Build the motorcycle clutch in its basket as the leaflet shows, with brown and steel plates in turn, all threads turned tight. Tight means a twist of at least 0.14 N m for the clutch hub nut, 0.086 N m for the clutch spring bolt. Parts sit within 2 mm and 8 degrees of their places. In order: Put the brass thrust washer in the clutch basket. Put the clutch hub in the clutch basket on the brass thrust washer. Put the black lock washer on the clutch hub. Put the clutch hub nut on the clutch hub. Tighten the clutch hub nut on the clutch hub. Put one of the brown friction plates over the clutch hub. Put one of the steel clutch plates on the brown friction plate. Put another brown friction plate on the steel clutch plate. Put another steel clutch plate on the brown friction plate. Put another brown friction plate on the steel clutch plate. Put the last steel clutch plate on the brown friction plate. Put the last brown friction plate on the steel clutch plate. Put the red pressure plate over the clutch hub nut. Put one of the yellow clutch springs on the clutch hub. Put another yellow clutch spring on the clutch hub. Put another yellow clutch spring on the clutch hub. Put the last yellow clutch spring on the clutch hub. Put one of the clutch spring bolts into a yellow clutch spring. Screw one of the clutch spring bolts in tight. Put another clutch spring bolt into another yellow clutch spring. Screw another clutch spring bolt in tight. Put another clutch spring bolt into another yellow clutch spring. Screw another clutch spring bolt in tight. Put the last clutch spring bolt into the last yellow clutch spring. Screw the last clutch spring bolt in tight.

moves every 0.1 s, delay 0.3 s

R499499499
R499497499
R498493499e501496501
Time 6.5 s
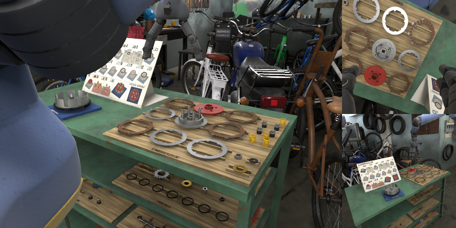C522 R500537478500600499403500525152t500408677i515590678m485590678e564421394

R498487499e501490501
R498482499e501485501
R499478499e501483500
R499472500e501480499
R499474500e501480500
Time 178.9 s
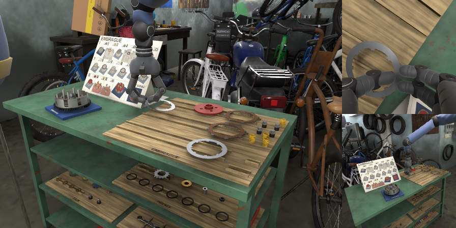C522 R475583493500600500400500507004t500482659i515509659m485508659e546448427

R436485507502480497500e455489534
R432490506502479496500
R432492505501479496500
R431494505501479496500e441497533
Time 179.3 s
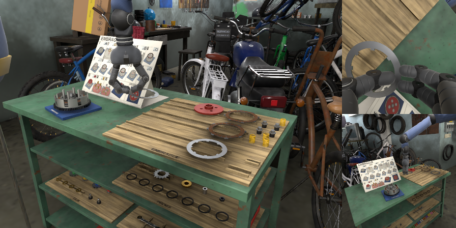C522 R456574495503600503401503485004t500482659i515509659m485508659e536442435

R431496505501479496500e437495531
R431496506501479496500e435496528
R433497506501480496500e435499524
R438497505501481496500e437500520
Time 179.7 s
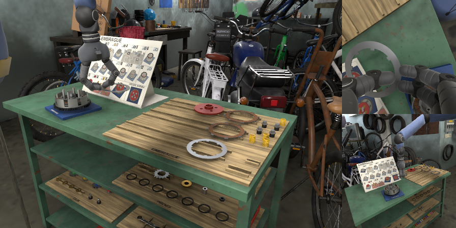C522 R428572498507600506411509456004t500482659i515509659m485508659e513439450

R445500504501484496500e444500515
R455502504501489497500t500505497m500500501
R464505503501493499500
R475506502
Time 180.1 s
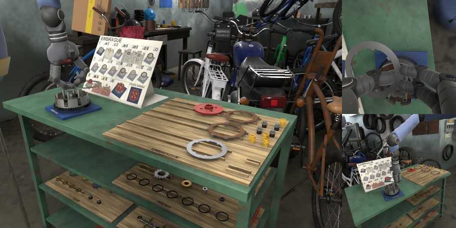C522 R402571500511599509427514433004t500482659i515509660m485508659e486437460

R485507501
R493505499500500500500
hold
hold
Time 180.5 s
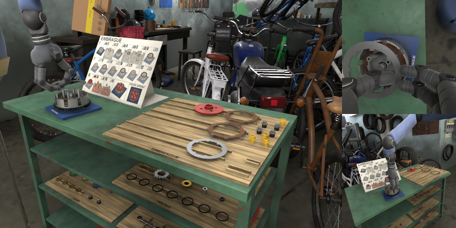C522 R388574502512599510434516427004t500482659i515509660m485509660e470438464

R499498499
R499499499
R500502500497500504500
R501506500494500508500
R503510501495501507500
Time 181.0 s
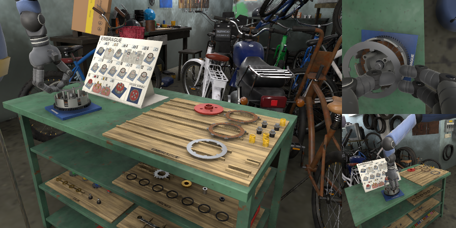C522 R387575502512599510434516427004t500482659i515509660m485509660e468440464

R501513500497501504500
R499511499
R498507499
hold
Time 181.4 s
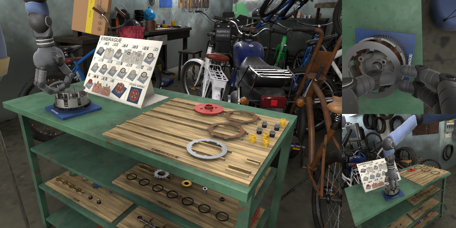C522 R388578502504600505432506427004t500482659i515509660m485509660e474444463

hold
R499499499
hold
hold
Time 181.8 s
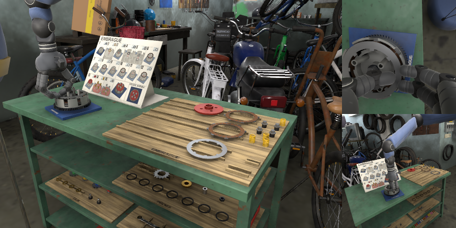C522 R388581502503600503432504427004t500482659i515509660m485509660e475447463

hold
Rt500502498i500498499
Rt500500501i500499500
Rt500498500i500502500m500502500
Rt500497500i500504500m500504500
Rt500496499i500505500m500505500
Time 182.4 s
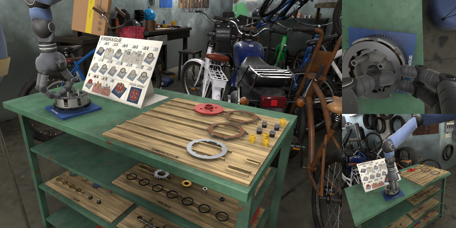C522 R388582502503600503432504427004t500482659i515509660m485509660e475447463

Rt500493499i500510500m500511500
Rt500496499
Rt500500499
Rt500502500
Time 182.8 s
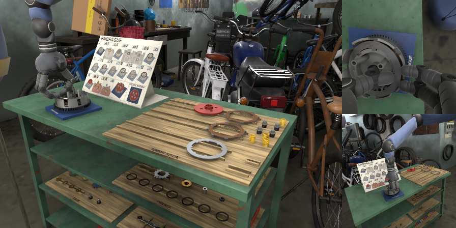C522 R388581502503600503432504427010t500479659i515512660m485512660e475447463

hold
R499495499
R499487499
R499481500
